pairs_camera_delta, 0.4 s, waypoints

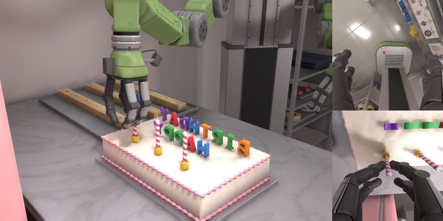R -84 18 745, -2 96 27, 66 21 -72, 4, tips 18 -10 146, 18 10 147, -18 20 147, -18 -20 147. L 514 -12 1023, 1 93 36, -100 5 -8, 126, tips 18 74 147, 18 -74 147, -18 -74 147, -18 74 147. Base. Camera 414, -1 -93 -36

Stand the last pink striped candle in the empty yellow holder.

R: position x=+0 y=+7 z=+4 rotation rx=-0.1 ry=+0.0 rz=+0.0 grip=-4 thumb thumb_x=+0 thumb_y=+4 thumb_z=-2 index index_x=+0 index_y=-7 index_z=-2 middle middle_x=+0 middle_y=+0 middle_z=+0 ring ring_x=+0 ring_y=+0 ring_z=+0 | L: position x=+0 y=+0 z=+0 rotation rx=+0.0 ry=+0.0 rz=+0.1 | base forward=+0 left=+0 turn_left=+0.0
